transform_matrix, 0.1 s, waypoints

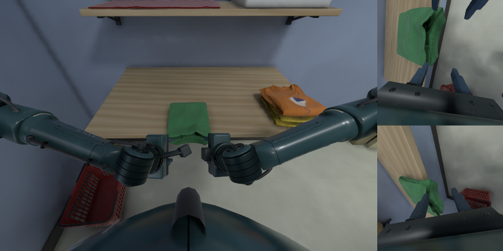R 401 -65 798, 68 18 -71, -72 -1 -69, 56. L 395 65 797, 67 -18 -72, -73 0 -68, 56. Base. Head 0 45. Camera 111 0 1200, 71 0 -71, 0 -100 0
right matrix: 0.129 -0.723 0.679 0.401 -0.984 -0.009 0.178 -0.065 -0.123 -0.691 -0.712 0.798; gripper: 0.056
left matrix: -0.124 -0.730 0.673 0.395 -0.983 0.000 -0.182 0.065 0.133 -0.684 -0.717 0.797; gripper: 0.056
base: 0.000 0.000 0.000
head: 0.000 0.786

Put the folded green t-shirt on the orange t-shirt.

right matrix: 0.133 -0.697 0.704 0.409 -0.984 -0.009 0.178 -0.065 -0.118 -0.717 -0.687 0.796; gripper: 0.068
left matrix: -0.129 -0.704 0.699 0.403 -0.983 0.000 -0.182 0.065 0.128 -0.710 -0.692 0.795; gripper: 0.068
head: 0.001 0.781
